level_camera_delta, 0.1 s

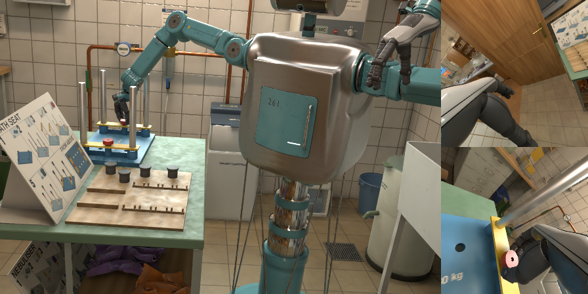R -371 526 1781, 13 98 11, -62 -1 78, 38, tips 15 20 124, 21 74 126, 4 73 125. L 360 136 884, 0 100 0, 81 1 58, 96, tips 15 12 123, 21 -106 124, 4 -106 125. Base. Camera 610, 2 33 94, 100 -8 0

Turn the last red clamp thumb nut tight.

R500501499512465489501t500500500i500500500m500500500 L500500500
